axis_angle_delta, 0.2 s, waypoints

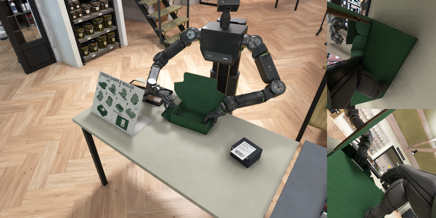R 508 -173 96, 34 54 -77, 16 78 61, 74, tips 13 -5 104, 18 82 105, 4 82 105, -10 82 102, -23 81 89. L 500 107 20, 49 4 -87, 0 100 5, 4, tips 11 -32 103, 18 -49 104, 4 -49 104, -11 -49 102, -23 -53 91. Base. Camera 1547 427 1023, -67 -41 -62, -50 87 -5

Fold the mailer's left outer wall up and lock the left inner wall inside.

right position: -0.2 3.5 1.8; rotation: -0.48 0.05 0.87 5.7; gripper: 5.9; thumb: 0.4 0.7 0.1; index: 0.0 0.0 0.0; middle: 0.0 0.0 0.0; ring: 0.0 0.0 0.0; little: 0.0 0.1 0.0
left position: 0.1 0.2 -1.3; rotation: 0.04 -0.98 -0.18 1.7; gripper: 0.0; thumb: 0.6 -3.1 -1.9; index: -0.1 1.3 -0.6; middle: 0.0 0.7 -0.3; ring: 0.1 0.5 -0.2; little: 0.0 0.0 0.0
base: 0.0 0.0 0.0
